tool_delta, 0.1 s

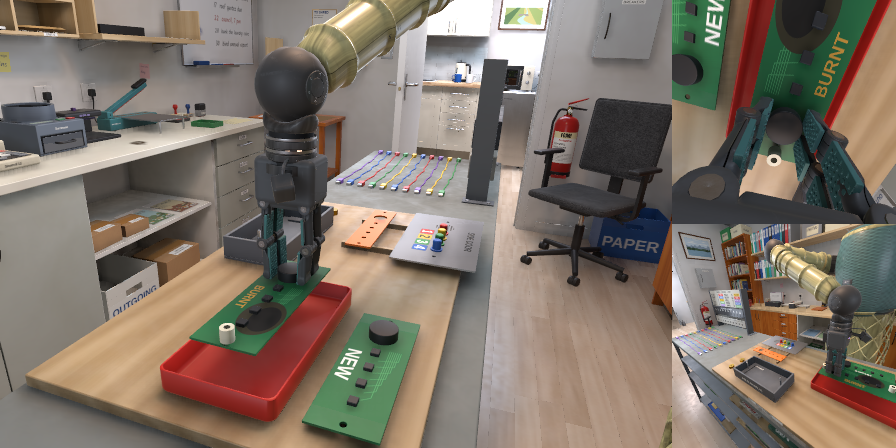R -52 266 572, 0 100 0, -94 0 33, 35. Camera 367, 1 34 94, 100 -3 0

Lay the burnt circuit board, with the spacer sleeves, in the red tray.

R502499518500500500490
